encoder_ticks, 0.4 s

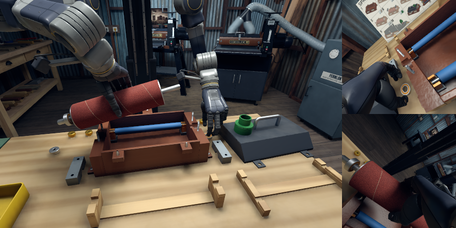R joints 20 83 -94 61 118 -104 -143, 456 -87 169, 1 24 -97, -100 -3 -1, 66, tips 16 9 125, 21 90 127, 5 89 125, -11 90 121, -28 99 105. L joints 102 19 -113 111 7 -67 17, 432 204 44, 0 0 -100, -100 1 0, 47, tips 15 -16 124, 24 -77 125, 6 -78 125, -10 -40 66, -22 -39 60. Torso joints 678. Base. Camera 936 -27 397, -86 16 -48, 19 98 0
2276,2988,980,2739,3391,870,419,66,16,9,125,21,90,127,5,89,125,-11,90,121,-28,99,105,3207,2267,757,3311,2131,1290,2245,47,15,-16,124,24,-77,125,6,-78,125,-10,-40,66,-22,-39,60,678,0,0,2048

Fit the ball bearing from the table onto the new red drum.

2277,2993,983,2743,3394,867,423,50,17,59,109,21,69,126,5,69,122,-12,80,121,-28,100,105,3202,2278,753,3306,2134,1300,2256,47,15,-16,124,24,-77,125,6,-78,125,-10,-40,66,-22,-39,60,678,0,0,2048
